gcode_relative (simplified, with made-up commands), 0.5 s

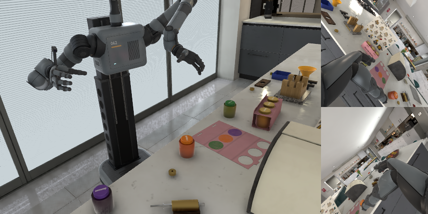R 435 -382 280, 73 67 -14, 69 -71 13, 96, tips 17 -13 122, 29 106 124, 6 107 125, -18 107 121. L 500 142 227, 74 -64 -22, -56 -76 33, 96, tips 17 13 122, 29 -106 124, 6 -107 125, -18 -107 121. Base. Camera 1364 -638 587, -74 51 -45, 59 81 -5

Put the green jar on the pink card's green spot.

T1 G91 G1 X-0.4 Y0.1 Z-0.1
M100 (base) 96.3 -3.8 -4.5
